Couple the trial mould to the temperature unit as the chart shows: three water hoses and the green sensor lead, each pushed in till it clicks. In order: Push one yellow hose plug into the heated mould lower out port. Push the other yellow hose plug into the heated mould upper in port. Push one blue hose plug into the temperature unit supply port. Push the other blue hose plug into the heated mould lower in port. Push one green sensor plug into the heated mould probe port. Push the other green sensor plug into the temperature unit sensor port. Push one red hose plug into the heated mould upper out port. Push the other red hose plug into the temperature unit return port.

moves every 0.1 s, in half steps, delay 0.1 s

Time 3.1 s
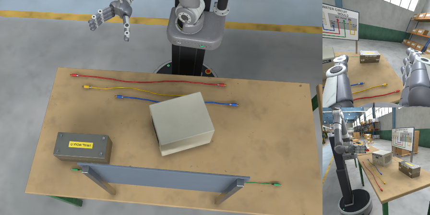C566 R430794485462507408408488537153t500408676i530590678m500590678r470590678e498702530

hold
Ri500503499r500503499
Ri500513494r500513494
Ri500520490r500520490
Ri500527483r500527483
Ri500521485r500521485
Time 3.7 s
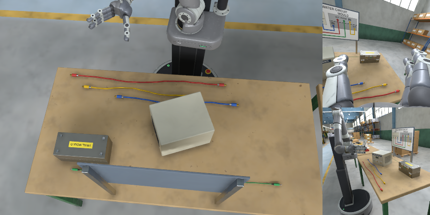C566 R430794485462507408408488537153t500407676i530611668m500590678r470611668e498702530

Ri500513490r500513490
Ri500507494r500507494
hold
Rt500501500m500499500
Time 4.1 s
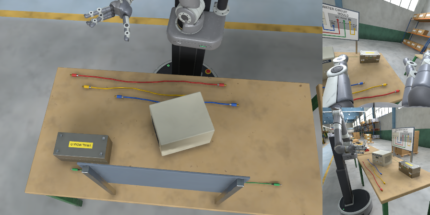C566 R430794485462507408408488537153t500407676i530624657m500590678r470624657e498702530

Rt500509500m500491500
R502500503t500512500m500488500
Rt500511499m500489499
Rt500509499m500490499
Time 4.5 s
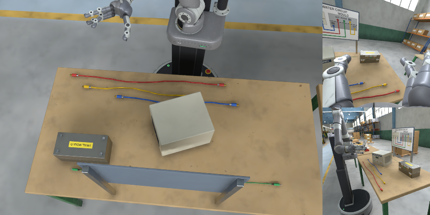C566 R430794485462507408408488537136t500419676i530625657m500578678r470625657e499702530

Rt500507500m500489500
Rt500507500m500488500
Rt500507500m500488500
Rt500507500m500488500
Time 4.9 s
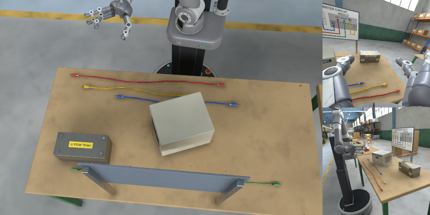C566 R430794485462507408408488537113t500427676i530625657m500563678r470625657e499702530

Rt500508500m500488500
Rt500508499m500488500
Rt500509499m500488496
Rt500509500m500488491
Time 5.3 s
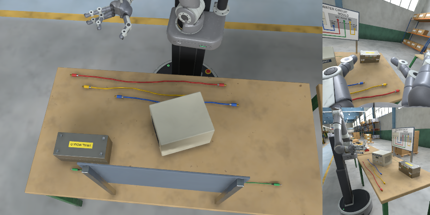C566 R430794485462507408408488537089t500436676i530625657m500548677r470625657e499702530

Rt500510500m500487484
Rt500510500m500488486
Rt500510500m500489492
Rt500511493m500490497
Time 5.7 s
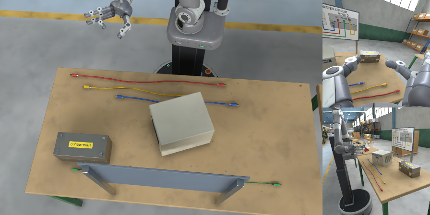C566 R430794485462507408408488537062t500447676i530625657m500532661r470625657e499702530

Rt500512489m500494500
Rt500512485m500495500
Rt500512488m500495500
Rt500510492
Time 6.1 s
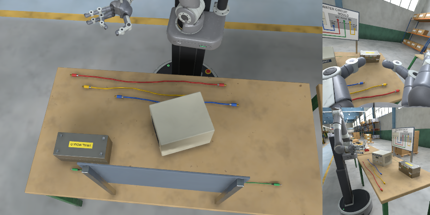C566 R430794485462507408408488537037t500464661i530625657m500524660r470625657e499702530

Rt500507497
Rt500505500
Rt500505501
Rt500503500m500499499
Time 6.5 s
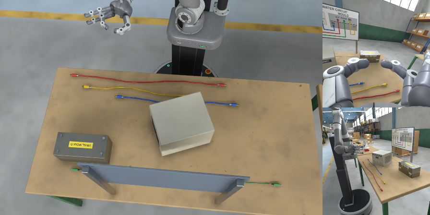C566 R430794485462507408408488537027t500471658i530625657m500522660r470625657e499702530

R497502499502500499500t500505498i500496504m500493497r500496504
R492504498504500495500t500501499i500500501m500498499r500500501e500498484
R485508497508502493500t500504499i500496503m500494498r500496503e502496476
R476512495512504488500t500502501i500501499m500504502r500501499e509494472
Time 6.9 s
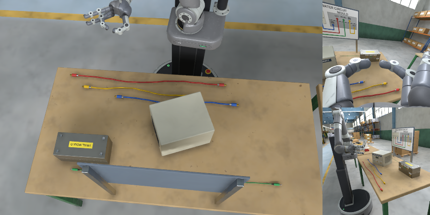C566 R428795485462511408408489537020t500475657i530622659m500517658r470622659e498702528

R466516494518506483500i500504497r500504497e514490469
R458520492521510481500i500503497r500503497e521490469
R455522489522512478500i500503497r500503497
R455522487524516477500
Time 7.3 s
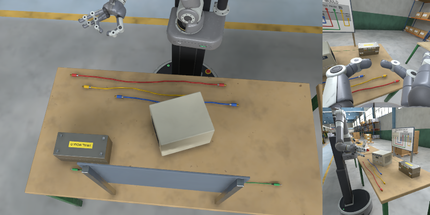C566 R419800483460529413409497541022t500476658i530623658m500521660r470623658e501700522

R457522486524520477500
R460522484524520477500
R465526479522522478500
R468528477523526480500
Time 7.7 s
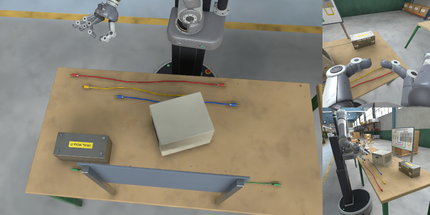C566 R410806480456549425416506553022t500476658i530625657m500521660r470625657e506699517

R472530475521526481500
R473530474519528482500
R476534475520530483500
R478534474519530484500
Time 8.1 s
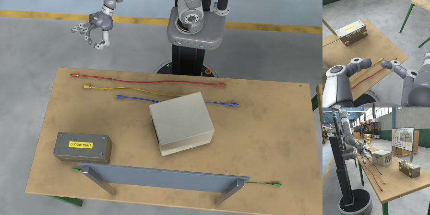C566 R404813475451566443429508570022t500476658i530625657m500521660r470625657e508698514

R480538470518530487500
R480542470518530487500
R482544469517532490500
R485546470517532493500
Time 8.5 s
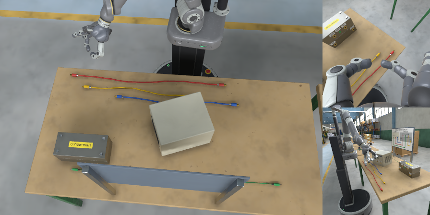C566 R399822469447577463448505585022t500476658i530625657m500521660r470625657e504700509

R489552469516530495500e458514471
R489558469515532498500e444520479
R491568473515534498500e434528474
R492570470514534504500
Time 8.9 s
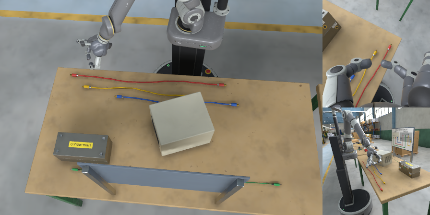C566 R396835463444581485470497595022t500476658i530625657m500521660r470625657e492704503

R496578470511534507500
R499586470508532509500
R500594477508530509500
R501596481506526510500e428574428
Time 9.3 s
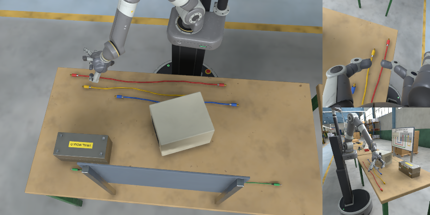C566 R395854458438578505494489599022t500476658i530625657m500521660r470625657e477715489

R501594486504522511500e436576433
R498586492503518510500e447574441
R495574496501512506500e458564455
R493558500e468550472
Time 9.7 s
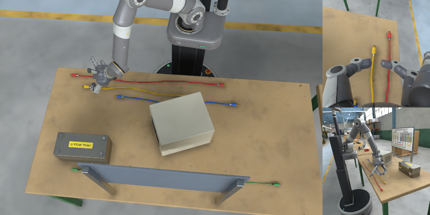C566 R394872456435574516509487599022t500476658i530625657m500521660r470625657e465731477

R494540501501502502500e478534485
R494524501e486522492
R496512500
R500504500
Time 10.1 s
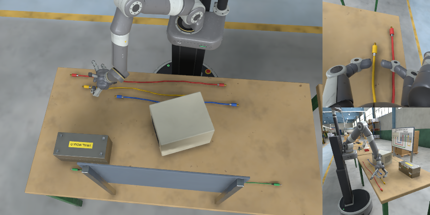C566 R393878456434574517510487599022t500476658i530625657m500521660r470625657e461736474

hold
hold
R500500500
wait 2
R498502501
R496504500
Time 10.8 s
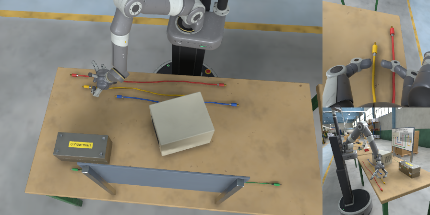C566 R393879456434574517510487599022t500476658i530625657m500521660r470625657e461736474

R491506501
R491506501
R492506502
R492508502
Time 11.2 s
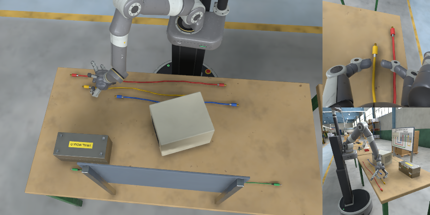C566 R391880456434574517510487599022t500476658i530625657m500521660r470625657e460738474

R492508502
R491506501
R491506501
R491506501
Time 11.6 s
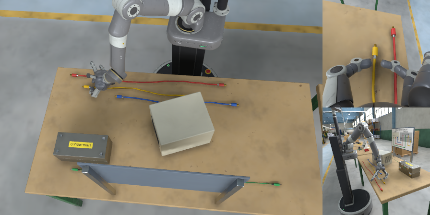C566 R389881456434574517510487599022t500476658i530625657m500521660r470625657e459740474

R491506501
R492508502
R492508502
R494508501
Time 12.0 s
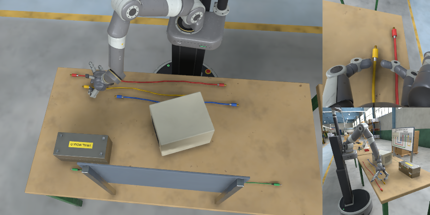C566 R388883457434574517510487599022t500476658i530625657m500521660r470625657e458741474

R493508500
R497508499
R500506500
R500504500
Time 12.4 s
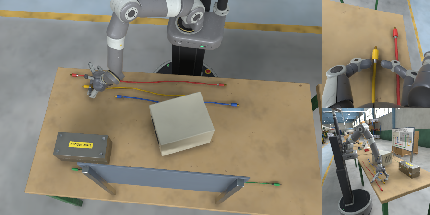C566 R386885457434574517510487599022t500476658i530625657m500521660r470625657e457743474

R500504500
R500504500
R500504500
hold
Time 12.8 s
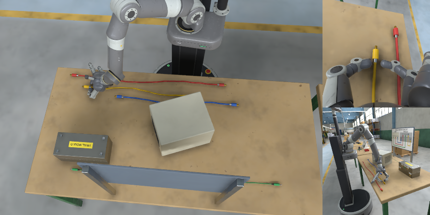C566 R386886457434574517510487599022t500476658i530625657m500521660r470625657e456744473

R502502499
R502504499
R500504500
R498502501
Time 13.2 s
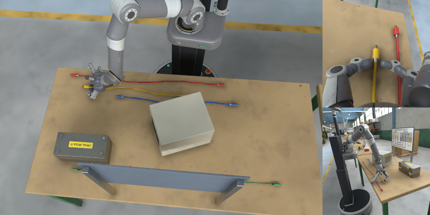C566 R387887457434574517510487599022t500476658i530625657m500521660r470625657e456744473

R500502500
R500504500
hold
R501506502
R500500500
hold
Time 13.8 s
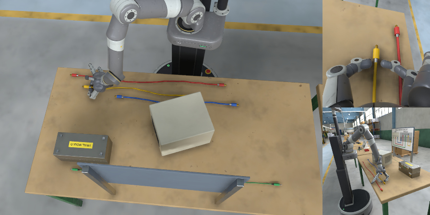C566 R386887457434573516510487599022t500477657i530625657m500521660r470625657e456744473

Rt500499501
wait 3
R501502502
Rt500504501m500496500
Rt500505500m500495500
Rm500495500
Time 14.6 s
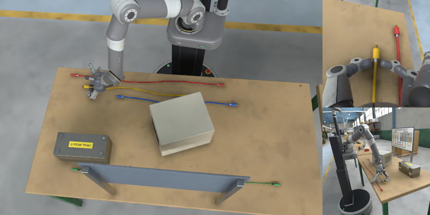C566 R386887457434574516510487599019t500478658i530625657m500520660r470625657e456744473

Rt500504500m500495500
Rm500495500
Rt500503500m500495500
Rt500503500m500495500
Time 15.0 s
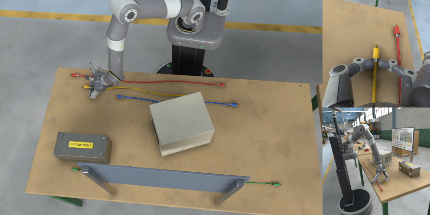C566 R386887457434574516510487599008t500482658i530625657m500513660r470625657e456744473

Rt500504500m500495500
Rt500504500m500499500
Rt500502499i500499501m500495498r500500501
Rt500503498i500496503m500493496r500496503
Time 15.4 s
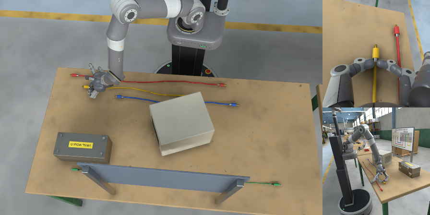C566 R387887457434574516510487599004t500485658i530625657m500512661r470625657e456744473

Ri500495505r500495504
Ri500495504r500497503
Ri500495504m500492496r500501500
Rt500504498i500496503
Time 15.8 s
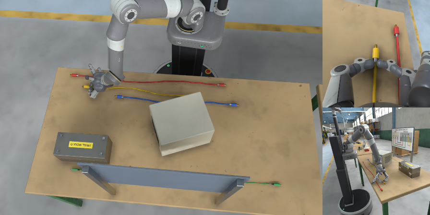C566 R387887457434574517510486599004t500484658i530619662m500511661r470619662e456744473

Ri500496503m500491495r500499501
R499498498t500505497i500496503m500490495r500496503
R499494498i500496503m500490494
R498486501t500506497i500497502m500489494
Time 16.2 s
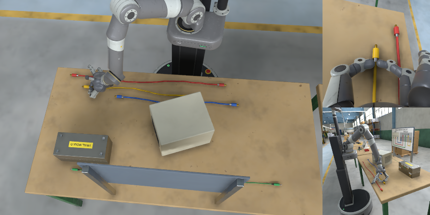C566 R386887457434574517510486599003t500484658i530614665m500511661r470618662e456744473

R496478500t500507496i500497502m500488493r500495503
R486470499500494500500i500496503m500487493r500494504
R474466499500488500500i500493505r500492505
R457464497500482500500i500492505r500492505
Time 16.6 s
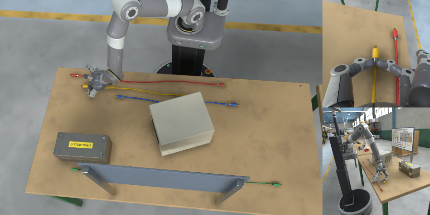C566 R384881456434573515507487599003t500484658i530610668m500510661r470612667e458740476

R441464495500478500500t500509495m500485491r500492505
R424466496500472500500i500496502m500484490r500492505e483490550
R413472493499466498500t500510494i500496502r500492504
R406474494497462499500m500483489r500496502
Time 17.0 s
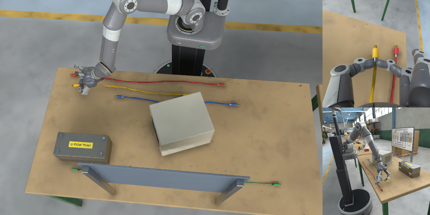C566 R370874455432574503489486598003t500484658i530603673m500510661r470602673e455738485

R407474492498460501500t500511494m500482489r500499500
R416470487498462501500t500511493m500481488r500502499
R427464482500464500500t500512493i500501499
R447458473501464502500m500480487
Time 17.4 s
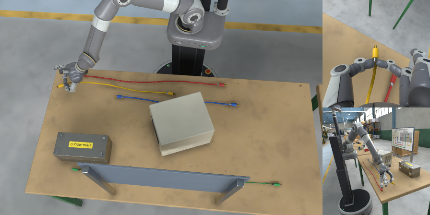C566 R351868452435574484461486591003t500484658i530600674m500510661r470600674e450740494

R469456463501464502500
R491458449502464499500t500514492i500499501m500478486r500499500
R508464438502464499500
R521474430503464501500t500515491i500497501m500477484r500498501
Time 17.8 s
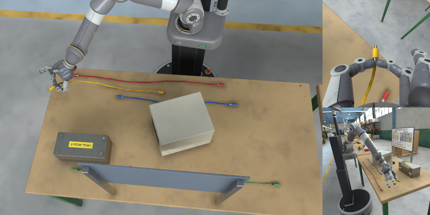C566 R345859443441574468438484577003t500485659i530601673m500510662r470600674e449739499

R529484430501464502500
R530492429500464500500t500516490i500497501m500475483r500498501
R532500432500462500500i500498501m500475482r500497501
R537510432500462500500
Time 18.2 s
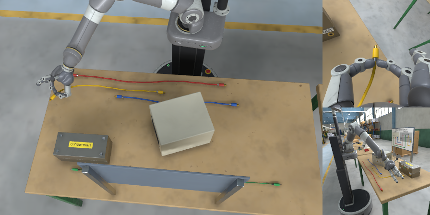C566 R352856427451575455420482557002t500485659i530598675m500510662r470598675e447742502

R537516437500464500500i500498501m500474482r500498501
R541528439500464500500
R540540442498464501500
R539554447497468499500
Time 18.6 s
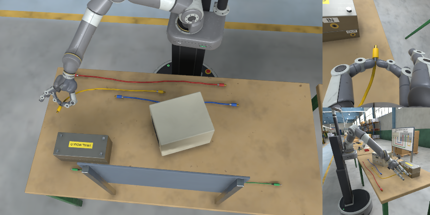C566 R360861413465575444407481532002t500485659i530596676m500510662r470595676e442750504

R533562453497472499500
R529562455499478498500
R522558459499484498500
R516548463499490498500
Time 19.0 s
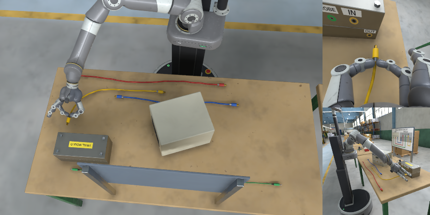C566 R368874402478575438403482514002t500485659i530596676m500510662r470595676e437764502

R510538466500494500500t500515490i500498501m500476483r500499501
R503524470t500517489i500499501m500474481
R500516477498500501500t500514492i500498501m500479486r500498501
R500508484t500510494i500496501m500484490r500496501
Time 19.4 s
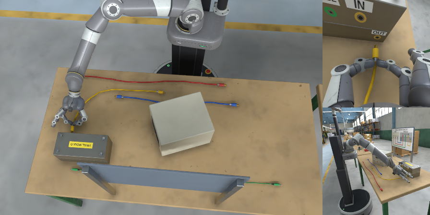C566 R369881395480575437402483510002t500485659i530595676m500510662r470595676e436771497

R499504491t500509495i500498501m500486492r500498501
R500502496
Ri500502499r500502499
hold
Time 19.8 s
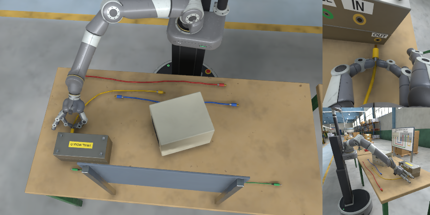C566 R369883393480574436402483510002t500485659i530593677m500510662r470593677e436772496

R500498500
hold
hold
R499500498497498499500
R498498497494498501500
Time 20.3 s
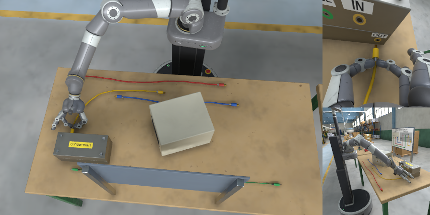C566 R369882393481574435402483510002t500485659i530594676m500510662r470594676e436772496

R496498493489498502500
R495496491487496501500
R494496494487496501500t500510494i500501500m500485490r500501500
R495498496491498501500
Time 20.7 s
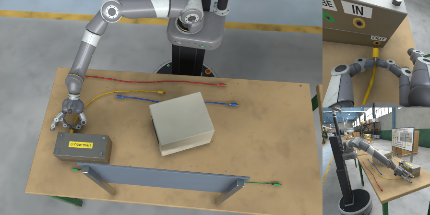C566 R368882391481568429402483509002t500485659i530594676m500510662r470594676e433779502

R499498498496500500500t500509494m500486491
R501498497
Rt500509495
hold
hold
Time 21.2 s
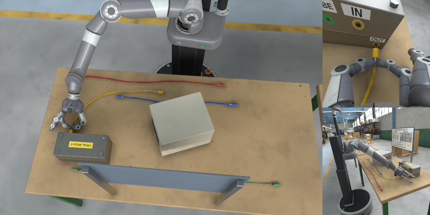C566 R368882391481567428402483509002t500485659i530595676m500510662r470595676e433780503

hold
R502500499498500501500
R501500495
R500500493
R499500491
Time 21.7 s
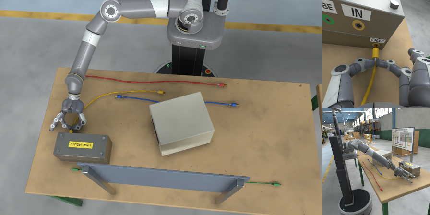C566 R368882390481566427402482509002t500485659i530595676m500510662r470595676e433781503

R500500488
R500500488t500510494m500485491
R502500487t500511493m500482489
R504498484t500513492m500480487
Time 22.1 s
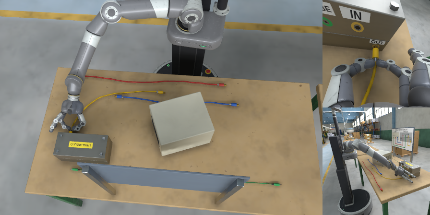C566 R367882389481566427402482509003t500485659i530595676m500510662r470595676e433781502

R505498481t500514491m500478485
R504498484t500515490m500476483
R507498480499500498500t500517489m500474482
R507498477
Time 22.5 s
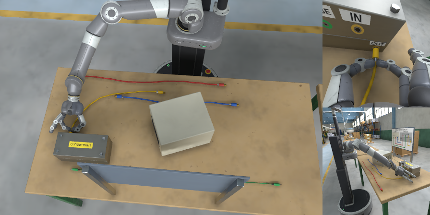C566 R368881387481566428402482510003t500485659i530595676m500510662r470595676e433781501

R508498474
R509498472
R509500472
hold
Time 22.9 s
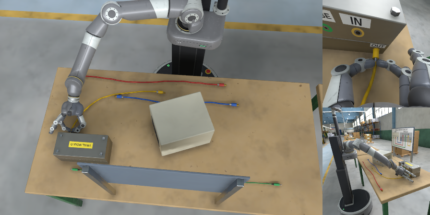C566 R368881386481566428402483510003t500485659i530595676m500511662r470595676e433781500

R506500483
R505500485
R502500492
R501502495
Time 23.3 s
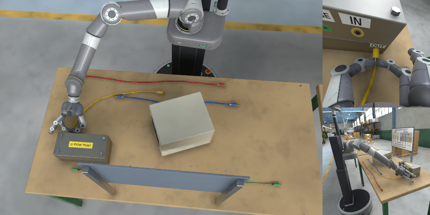C566 R368881386481566427402483510003t500485659i530595676m500510662r470595676e433781500

R502502499
R500502500
R501502502
R500502504
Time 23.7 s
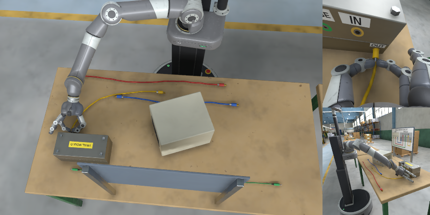C566 R368881386481566427402483510002t500485659i530595676m500510662r470595676e433781500

hold
hold
R499500503
Rt500515490i500501499m500475483r500501499
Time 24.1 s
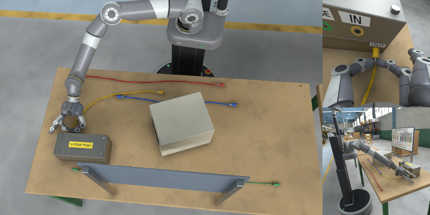C566 R367882387481566427402483510002t500485659i530595676m500510662r470595676e433782500

Rt500507494i500512494m500487489r500511494
R501500502t500496499i500523487m500503496r500523486
Rt500491499i500521487m500511498r500521487
Rt500491499i500515489m500513499r500515489
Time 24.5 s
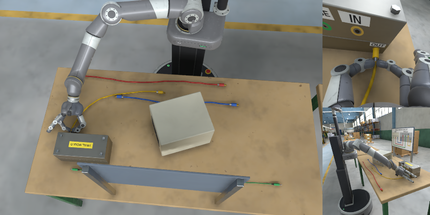C566 R368882387481566427402483510008t500482658i530615665m500513659r470614665e433782500

R498498501i500510491m500510501r500510493
Rt500497500m500503501
Rt500499500i500504497r500504497
R500498500
